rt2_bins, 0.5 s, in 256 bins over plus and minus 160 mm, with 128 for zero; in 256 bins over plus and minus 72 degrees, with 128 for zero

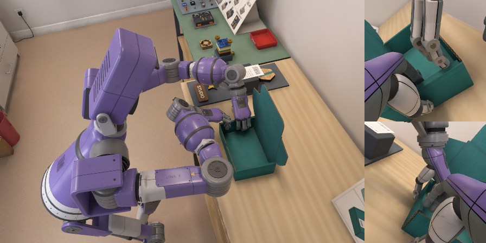R 460 99 937, 21 3 -98, 97 8 21, 58, tips 15 11 124, 21 85 125, 4 83 125, -13 84 122. L 556 114 895, 0 0 -100, -4 100 0, 7, tips 14 -38 124, 21 -59 126, 4 -60 124, -12 -60 121. Base. Camera 295 -638 1898, 3 64 -77, 98 -16 -10

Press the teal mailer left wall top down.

0 127 127 121 128 128 128 105 128 128 128 127 126 129 128 128 128 128 128 128 128 128 128 128 128 128 229 128 131 128 128 124 128 128 127 128 127 128 128 128 128 128
